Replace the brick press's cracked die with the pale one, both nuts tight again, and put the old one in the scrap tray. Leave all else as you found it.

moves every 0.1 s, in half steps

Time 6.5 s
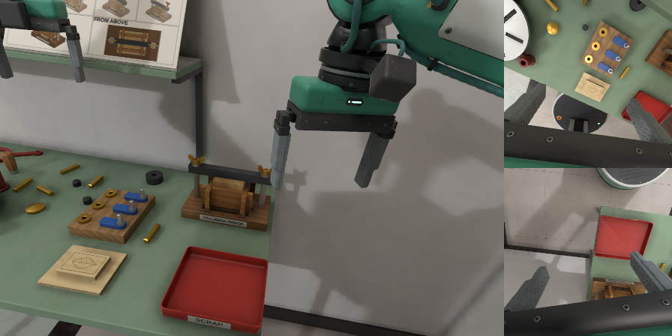C530 R525541323501600500402501483110e597508268 L404531377499600500598501517110e348487303

R498498496 L498498496
R498498499
R499496502500504500500
R500496507500512500500
R500496513501520498500
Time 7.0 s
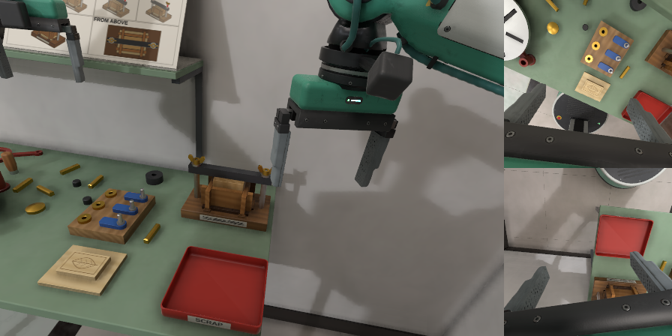C530 R525540324501600500401501486110e597508268 L404531377499600500598501517110e348487303

R500494520501526498500
R503492527500532500500
R502490534500540500500e490486520
R503492540501548498500e487482525
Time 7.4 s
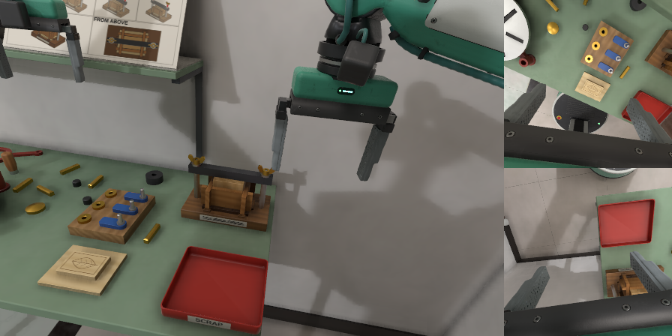C530 R526539330501600500401501510110e595505271 L404531377499600500598501517110e348487303

R501492546501554498500e484480528
R502490551503558500500e482480531
R501492556503562500500e479480535
R500494560504568498500e477478538
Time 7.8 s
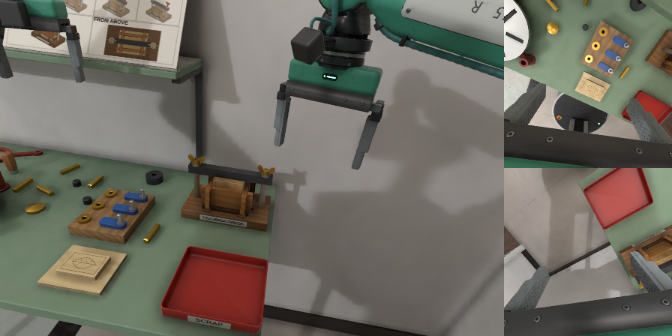C530 R526538341501600500414501551110e592501277 L404530377499600500598501517110e348487303

R498498563504572498500e475486544
R494500568503574500500e473488547
R495502571504576501500e469488549
R494504572506580499500e467490551
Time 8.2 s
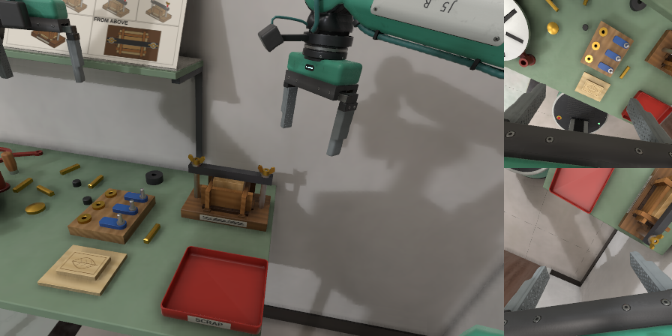C530 R526538357502600501454500589110e586498286 L404531377499600500598501517110e348487303

R491508573506582499500e465496554
R486514572504582501500e462498554
R486518572504580501500e460500555
R485522571504580501500e460508555
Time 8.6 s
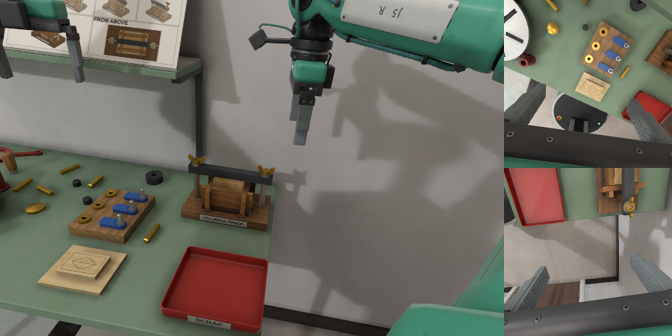C530 R523542373503600502513498599110e579497297 L404531377499600500598501517110e348487303

R483526567504580501500e460514555
R482530564503578502500e461520553
R480532560503576502500e460520550
R478536556503572502500e460524547
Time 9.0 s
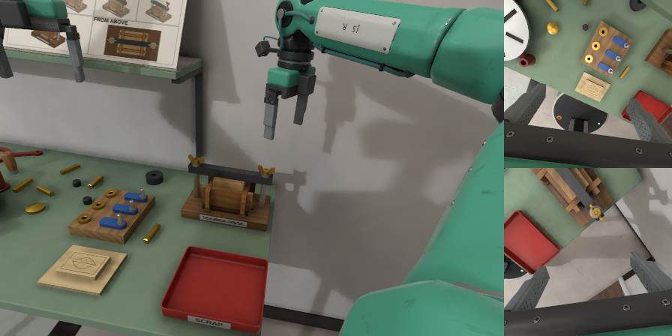C530 R519549387502600501566497575110e571500308 L404530377499600500598501517110e348487303

R479536552503568502500e459524545
R481538546502566501500e462528541
R482538541502560501500e463526537
R481538536502556501500e465528534
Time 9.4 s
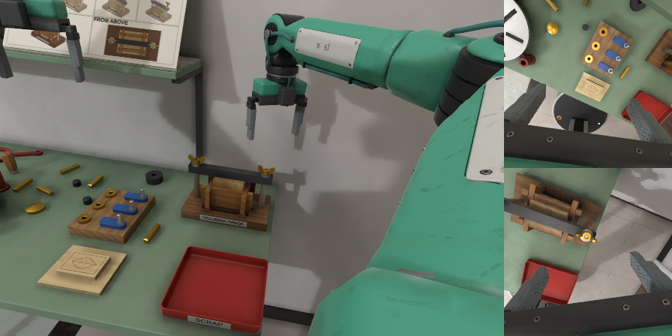C530 R515558398501600501594498535110e563506316 L404531377499600500598501517110e348487303

R483536530502550501500e467526531
R487532525500544500500e470526527
R487528520500538500500e472524524
R488526516500532503500e477522521
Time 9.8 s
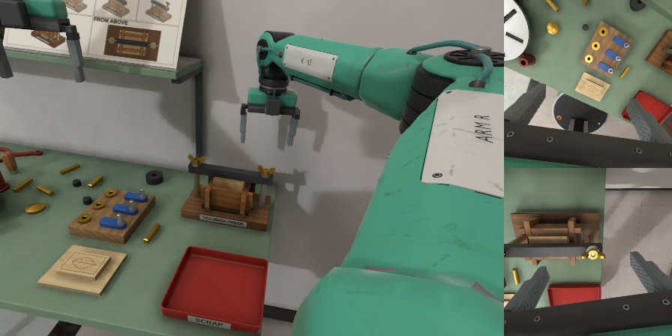C530 R512565404501600500600499501110e558511321 L404530377499600500598501517110e348487303

R492520511502524501500e481516516
R492512507500518500500e483514512
R496506502500512500500
R498502499
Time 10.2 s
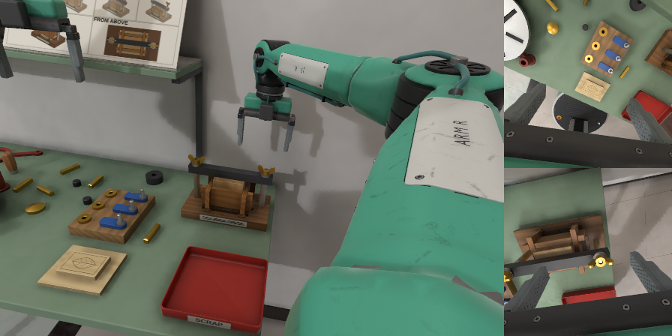C530 R510569407500600500599500487110e555513323 L404530377499600500598501517110e348487303

hold
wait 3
R497496498
R496494495
hold
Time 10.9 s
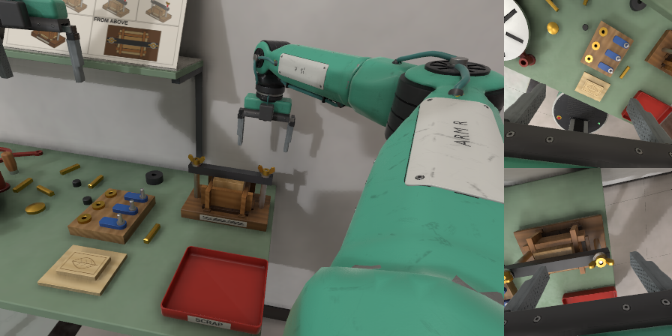C530 R510569407500600500599500487110e556513323 L404531377499600499598501517110e348487303

hold
hold
R488512499500500500460
R481526499500498500460
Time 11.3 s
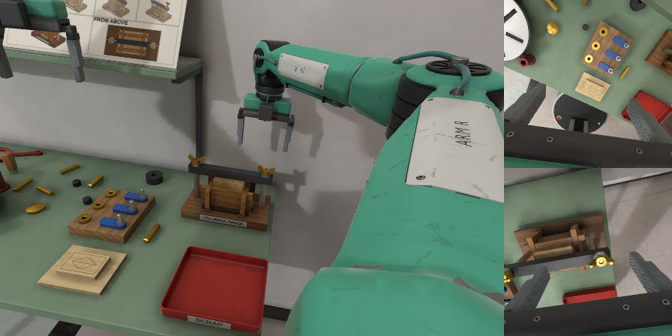C530 R510570407500600500599500487098e555514323 L404530377499600500598501517110e348487303

R481532499500498500460
R486528499500498500479
R491516498
hold
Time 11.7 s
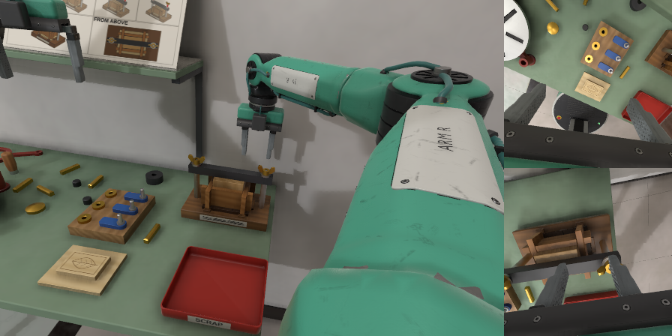C530 R507576407500600500599500488055e554516325 L404531377499600499598501517110e348487303

hold
hold
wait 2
R486492482
R475488467
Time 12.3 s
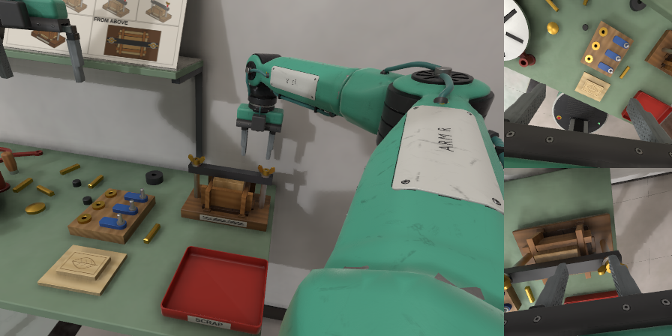C530 R506576406500600500599500488055e554516324 L404531377499600499598501517110e348487303

R471498461
R473512465
R482526477
R494532488
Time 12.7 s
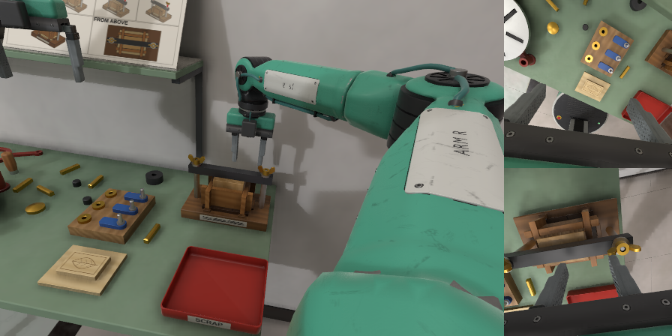C530 R501578399500600500599500488055e557516323 L404530377499600500598501517110e348487303

R504522481
R513514470
R523514465497498500500
R533514475497498500500 L501498498
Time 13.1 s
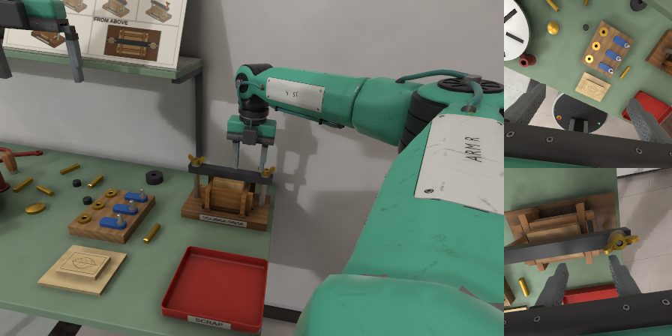C530 R503581395501600500599499489055e561518320 L404531377499600499598501517110e348487303

R537500500499496502500
R536494522
R522494541500496500500
R500496550500494500500
